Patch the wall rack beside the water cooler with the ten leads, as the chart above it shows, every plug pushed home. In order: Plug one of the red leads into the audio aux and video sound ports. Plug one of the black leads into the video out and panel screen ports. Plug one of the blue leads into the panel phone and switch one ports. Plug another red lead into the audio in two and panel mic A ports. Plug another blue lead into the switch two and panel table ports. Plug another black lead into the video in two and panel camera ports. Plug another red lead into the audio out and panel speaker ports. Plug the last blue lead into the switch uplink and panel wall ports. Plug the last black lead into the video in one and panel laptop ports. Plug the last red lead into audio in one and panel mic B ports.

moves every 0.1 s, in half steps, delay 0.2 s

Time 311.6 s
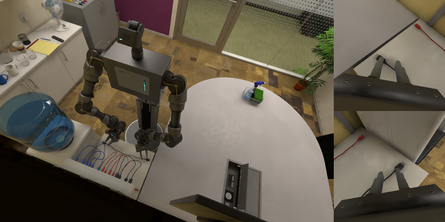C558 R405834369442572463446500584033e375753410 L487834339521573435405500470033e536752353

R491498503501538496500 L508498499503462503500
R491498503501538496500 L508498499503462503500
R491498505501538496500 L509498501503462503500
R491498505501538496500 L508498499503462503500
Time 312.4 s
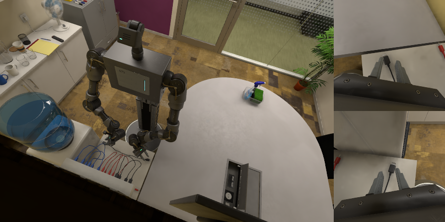C558 R401833371436577499499500600033e384760420 L491833338549577459435500424033e532759365

R495500504501526497500 L507500502501474502500
R495500504499520498500 L504498501501480502500
R496498501499512498500 L502498499500486500500
L500500500500494500500
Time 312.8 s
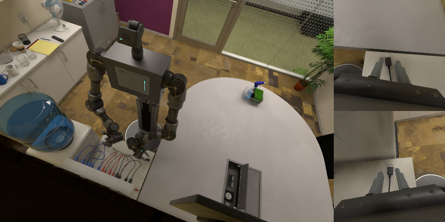C558 R399833372439578514522500598033e388761421 L492833338555579471454500411033e530761368

R500500500
hold
hold
R498504501500508500500 L502504499500492500500
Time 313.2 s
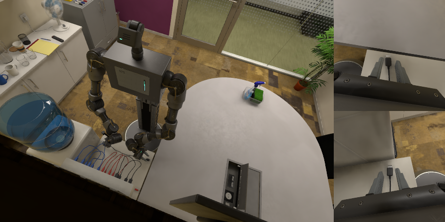C558 R399833372441579517527500596033e389762421 L492833338556579475460500409033e529761369

R494510502500514500500 L504510499500484500500
R492514503500518500500 L504514499500480500500
R491514503500518500500 L504514499500480500500
R492516503500516500500 L503516497500482500500
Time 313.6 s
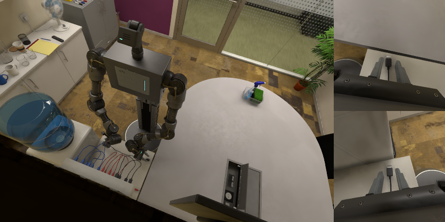C558 R398835372442579521533500594033e390762420 L493835338558579479467500406033e527761370

R494520502498512501500 L501520497500486500500
R498524501 L502524499500492500500
R500524500500502500500 L501524502
R500516500 L501516502
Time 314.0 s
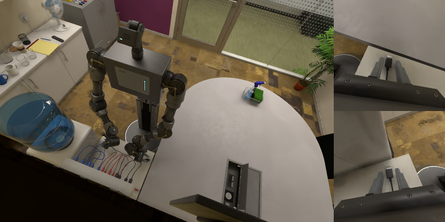C558 R396838373444579526543500590033e394762420 L493838338560579487478500402033e522762372

hold
hold
R501498502500500500467 L500498500500500500467
hold
R500500500
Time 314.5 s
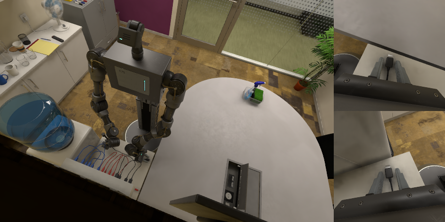C558 R397841373445579527543500590033e396763419 L494841338560579487478500402033e520762374

hold
hold
hold
hold
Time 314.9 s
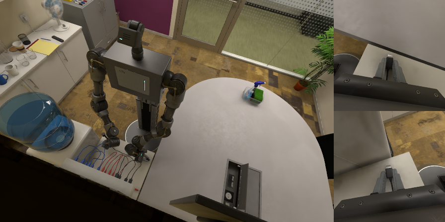C558 R397841373444579527544500590019e396763419 L494841338560579487479500402019e520762374

hold
R502490499497492497500 L498490501501508504500
R504478499496486495500 L496478501503516508500
R504468501495480493500 L495468504503520509500
R506464500495478491500 L496464506503522509500
R509462501497476491500 L495462504503524509500
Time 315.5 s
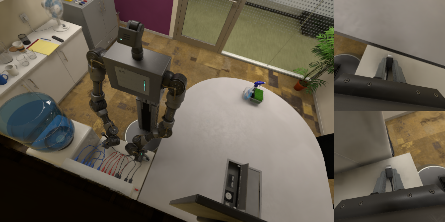C558 R397839373445580523539501592019e393763421 L493839338557580484473500404019e524762373

R510462499497474491500 L495462504505528509500
R516464497497470492500 L497464503505532509500
R517462494498466494500 L498464501503534509500e558492490
R520462495499464496500e470492511 L498462501504534511500
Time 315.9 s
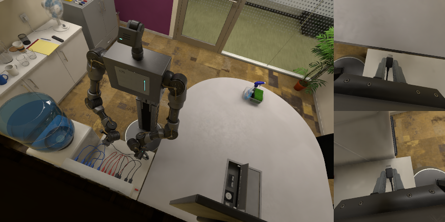C558 R399831373447584510522502597019e384762426 L492831339548585477456500410019e535761370

R521462493499462496500 L499462503504536511500
R521464493498462494500 L497464503503536509500
R519464493500464494500 L496464501503536509500
R519466493500464494500 L496464499505536509500
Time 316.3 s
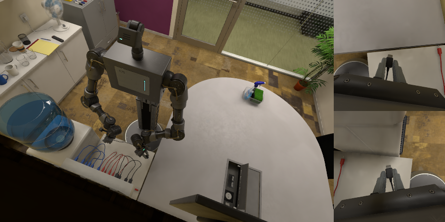C558 R403823371449586496496503600019e377760428 L492823339534589469435499424019e547759368

R521464493501464496500 L498464501507536508500
R521464493501464496500 L499466503507534508500
R521464493500464494500 L497464503507534508500
R519464493500464494500 L496464501507536508500
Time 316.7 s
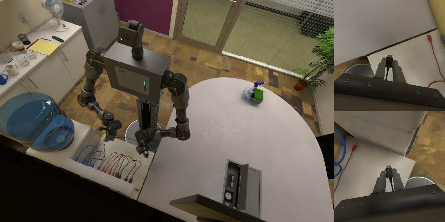C558 R407816370456588483470504595019e372758429 L491816340520592465417496444019e556758369

R520464495501464496500 L496464501509536507500
R521462493501464496500 L496462501508536506500
R523458492501464496500 L496458501506536504500
R528448488496464495500 L497450499501536504500
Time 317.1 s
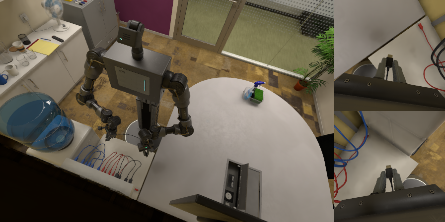C558 R411808368465590472446505584019e369757431 L490808340505595468406494466019e561760378

R534438483492464494500 L498438494499536504500
R540424475488466496500 L497424491495534504500
R547416471483468495500 L497416491491532503500e501498485
R549408464479470495500 L496408482485530501500
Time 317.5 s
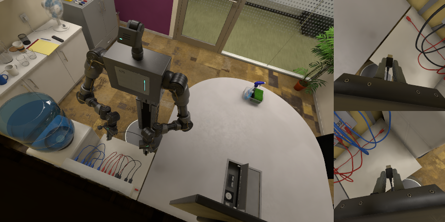C558 R417797366477590462426509567019e369758434 L490797340493595470401491492019e560763389

R548408457480472497500 L495408474484526502500
R546412443481474500500 L493412458478522499500
R540420433484476508500 L494420441473518497500
R533434420486478515500 L491434422468514494500
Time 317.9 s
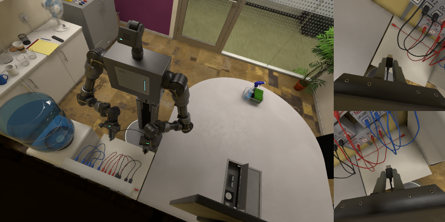C558 R427779359490584447414519547019e371758429 L489778336485592464402489514019e560762383

R526444412488480521500 L491448410468510492500
R518456419492486520500 L488478407472508493500
R512466432496492518500 L485506410479508495500
R504478452501500515500 L482534426487508500500
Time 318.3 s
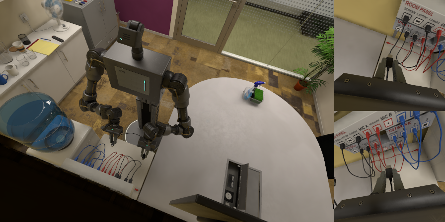C558 R434764343492578438406514531019e380756414 L487764321484583447404498526019e559758371

R498486471503504509500 L482552443494506502500
R497494484506508506500 L484562455499506503500
R495496487506508504500 L483562459503504501500
R493498487506508504500 L477562466503502501500
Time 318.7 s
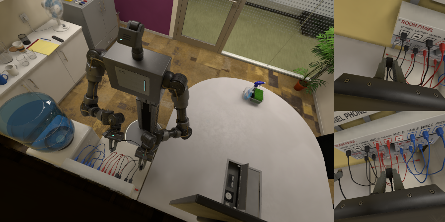C558 R436759332485577438404504529019e386753403 L483770305482578440405502531019e555759371

R493498486505506502500 L470554468501502502500
R493498481501502497500 L462544471
R493496479496500495500 L458534472
R494496483493498492500 L468524471
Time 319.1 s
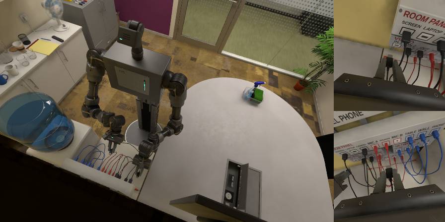C558 R434759329479579442406500534019e389752400 L479781297479579442406500534019e540765381

R495496485495496491500 L478518474
R495498493495496493500 L490510484
hold
hold
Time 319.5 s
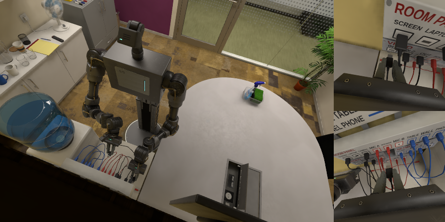C558 R433758325484578439406506532019e389753401 L472787291479579442406500534019e532765379

R502500499
hold
hold
L497500497502500499500
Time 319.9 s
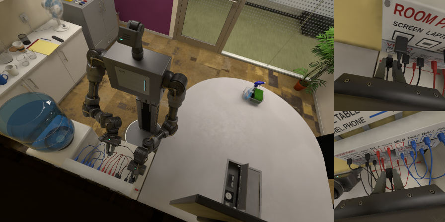C558 R433758325486577438405508532019e388753402 L472787290479579442406500534019e532765379

L495500493
L496500489
L496500489
L495500487
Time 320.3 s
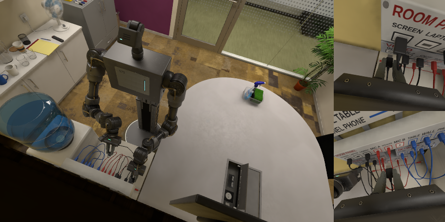C558 R433758325486577438405508532019e388753402 L471787290479579443406500534019e530765378

L495500485
L495500485
L493500479
L491500476
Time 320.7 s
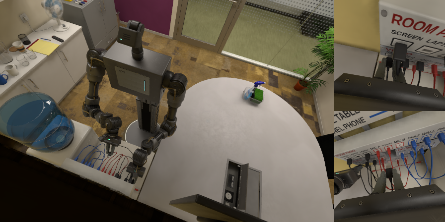C558 R433758325486577438405508532019e388753402 L471787287479579443406500534019e528764377

L491500474
L492500477
R497502497
R496504495502502499500 L493500487
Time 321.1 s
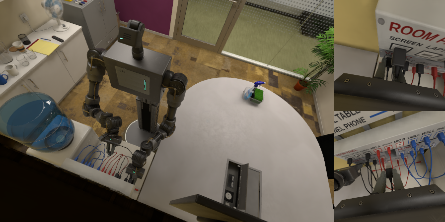C558 R433757325486577438405508532019e388753402 L470787286479580444406500534019e526764375

L496500495
L498500501
L499500504498500501500
L499500504
